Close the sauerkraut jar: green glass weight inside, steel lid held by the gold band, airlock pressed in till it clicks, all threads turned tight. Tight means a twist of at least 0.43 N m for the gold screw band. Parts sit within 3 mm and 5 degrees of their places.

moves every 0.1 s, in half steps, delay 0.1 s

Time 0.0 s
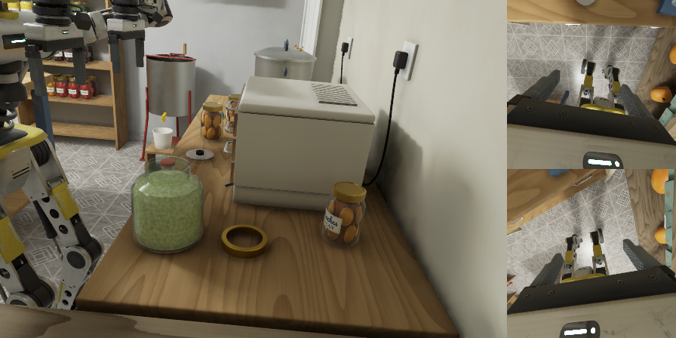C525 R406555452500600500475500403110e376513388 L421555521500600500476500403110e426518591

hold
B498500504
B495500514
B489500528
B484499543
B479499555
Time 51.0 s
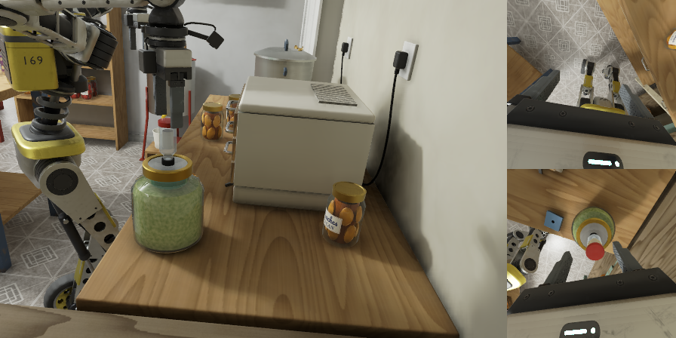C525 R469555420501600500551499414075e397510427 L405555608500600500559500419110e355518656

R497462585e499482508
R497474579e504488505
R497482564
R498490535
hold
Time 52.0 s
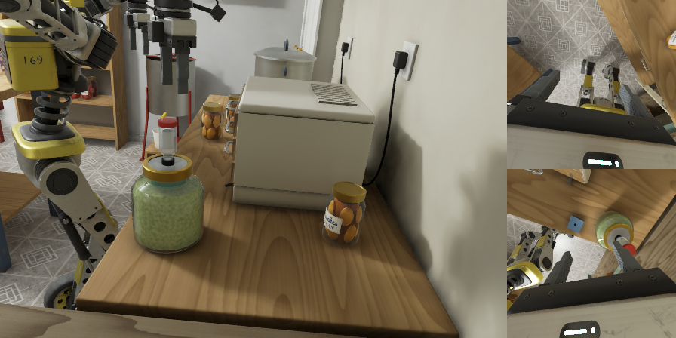C525 R468546439501600500551499414075e397504429 L405555608500600500559500419110e355518656

hold
hold
hold
hold
hold
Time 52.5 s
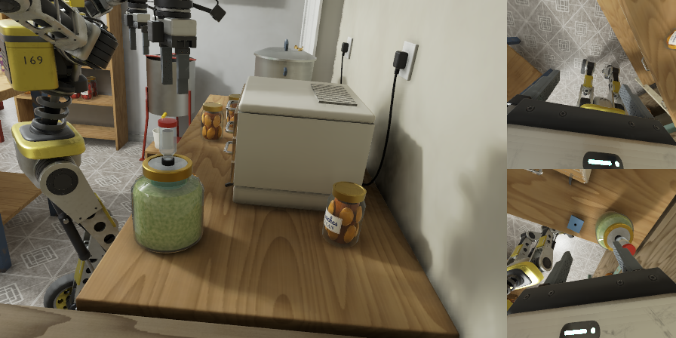C525 R468546439501600500551499414075e397504429 L405555608500600500559500419110e355518656

done
